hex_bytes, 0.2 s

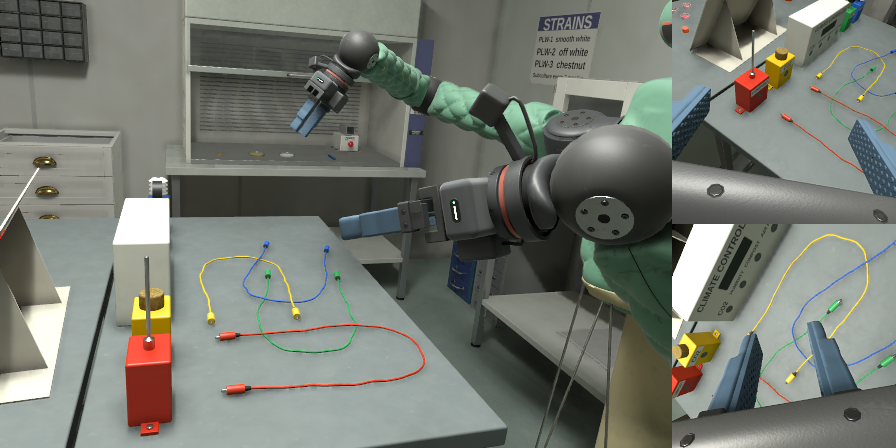R -67 148 1228, -56 83 -7, 39 33 86, 37. L 67 149 524, -69 37 62, 69 7 72, 110. Camera 512, 2 28 96, 100 -7 0

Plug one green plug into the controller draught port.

77F83C9726D67AD931A9D800800800800800800000
